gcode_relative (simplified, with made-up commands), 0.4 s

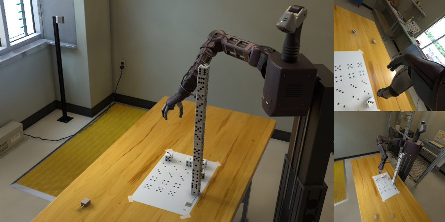R 484 -191 312, -1 0 -100, 99 16 -1, 57, tips 12 4 105, 19 74 106, 6 74 106, -9 34 55, -18 33 50. Base. Camera 661 1537 1261, -7 -88 -47, -100 7 2

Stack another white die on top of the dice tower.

G91 G1 X1.7 Y-34.7 Z-87.8 A0.1 B-0.2 C-10.9 S57.3
